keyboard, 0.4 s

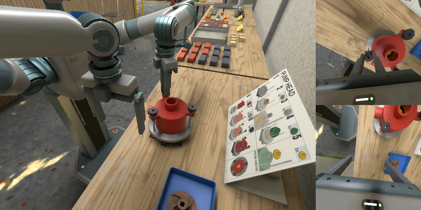R -122 358 321, 0 100 0, 94 0 -34, 128. L 23 417 562, 0 100 -1, 32 -1 -95, 32. Base. Camera 586, -2 67 75, 100 2 0

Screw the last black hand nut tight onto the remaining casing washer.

L> s1 e48 x10
